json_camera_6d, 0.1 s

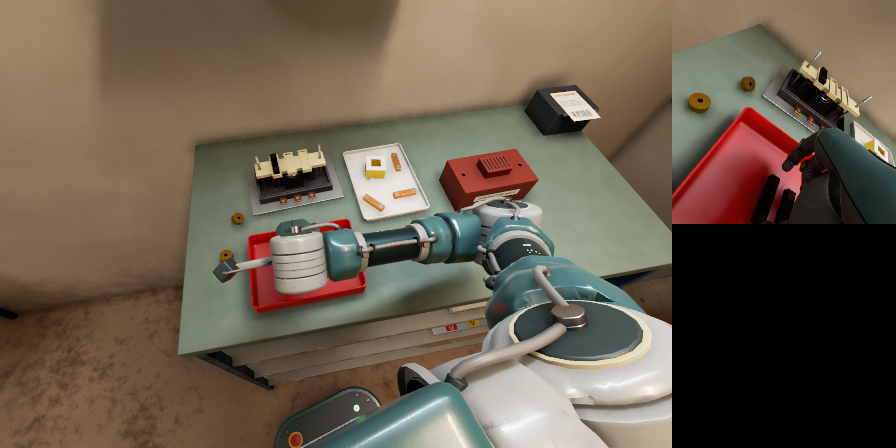R -84 71 624, 0 55 84, -20 -82 53, 39, tips 15 9 124, 15 81 125, 6 45 62, -10 42 56, -22 42 51. Base. Head -24 57. Camera 604, 0 -54 -84
{"arm": {"position": [-0.084, 0.071, 0.624], "rotation": [-0.981, 0.163, -0.108, -0.196, -0.822, 0.534], "gripper": 0.039, "thumb": [0.015, 0.009, 0.124], "index": [0.015, 0.081, 0.125], "middle": [0.006, 0.045, 0.062], "ring": [-0.010, 0.042, 0.056], "little": [-0.022, 0.042, 0.051]}, "base": [0.000, 0.000, 0.000], "head": [-0.422, 1.001]}

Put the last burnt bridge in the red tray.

{"arm": {"position": [-0.089, 0.033, 0.597], "rotation": [-0.980, 0.167, -0.111, -0.201, -0.821, 0.534], "gripper": 0.054, "thumb": [0.015, -0.002, 0.124], "index": [0.015, 0.094, 0.125], "middle": [0.006, 0.044, 0.068], "ring": [-0.010, 0.040, 0.061], "little": [-0.022, 0.041, 0.053]}, "base": [0.000, 0.000, 0.000], "head": [-0.421, 1.000]}
